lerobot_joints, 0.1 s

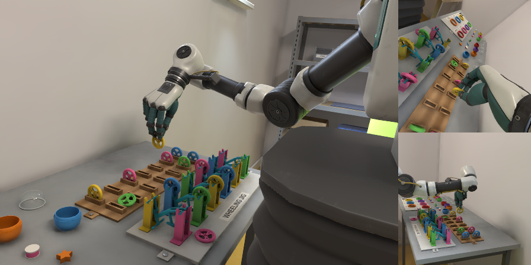R joints 37 29 63 -118 101 83, 519 -269 136, 12 1 -99, 1 100 1, 2, tips 15 38 124, 24 55 125, 6 54 125, -9 41 57, -21 41 52. Torso joints 370. Base. Camera 93 383 359, 41 -87 -26, -89 -45 10
{"j1.pos": 37.2, "j2.pos": 28.9, "j3.pos": 62.6, "j4.pos": -117.8, "j5.pos": 100.7, "j6.pos": 82.6, "grip.pos": 2, "thumb_x.pos": 15.1, "thumb_y.pos": 37.6, "thumb_z.pos": 124.0, "index_x.pos": 23.6, "index_y.pos": 55.1, "index_z.pos": 125.0, "middle_x.pos": 5.9, "middle_y.pos": 54.2, "middle_z.pos": 125.2, "ring_x.pos": -9.4, "ring_y.pos": 41.1, "ring_z.pos": 56.9, "little_x.pos": -21.3, "little_y.pos": 40.6, "little_z.pos": 51.8, "t1.pos": 369.6, "forward.pos": 0.0, "left.pos": 0.0, "turn_left.pos": 0.0}

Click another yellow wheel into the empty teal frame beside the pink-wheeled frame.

{"j1.pos": 29.6, "j2.pos": 35.6, "j3.pos": 70.8, "j4.pos": -108.8, "j5.pos": 102.3, "j6.pos": 86.0, "grip.pos": 0, "thumb_x.pos": 16.2, "thumb_y.pos": 54.6, "thumb_z.pos": 117.9, "index_x.pos": 21.3, "index_y.pos": 46.3, "index_z.pos": 121.2, "middle_x.pos": 5.3, "middle_y.pos": 44.7, "middle_z.pos": 120.5, "ring_x.pos": -10.0, "ring_y.pos": 41.6, "ring_z.pos": 56.4, "little_x.pos": -20.9, "little_y.pos": 40.6, "little_z.pos": 51.8, "t1.pos": 369.5, "forward.pos": 0.0, "left.pos": 0.0, "turn_left.pos": 0.0}
